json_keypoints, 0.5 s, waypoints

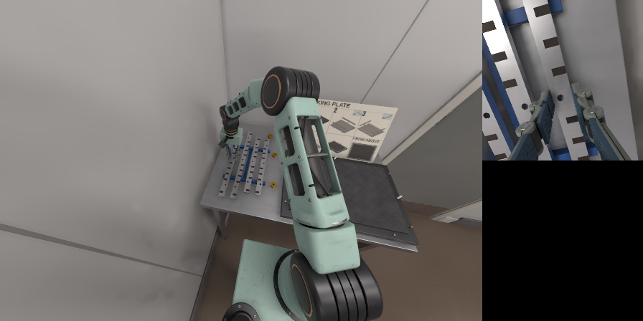R 524 308 43, -1 -1 -100, 0 100 -1, 26. Base. Head 12 52. Camera -7 151 714, 60 13 -79, 21 -98 0
{"arm": {"points": [525.0, 309.2, 162.7, 524.3, 285.5, 42.9, 524.4, 331.2, 42.6]}, "base": [0.0, 0.0, 0.000], "head": [0.210, 0.908]}

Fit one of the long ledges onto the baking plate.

{"arm": {"points": [517.3, 289.9, 232.4, 516.1, 278.5, 112.5, 517.3, 299.0, 112.3]}, "base": [-0.1, -0.2, 0.000]}
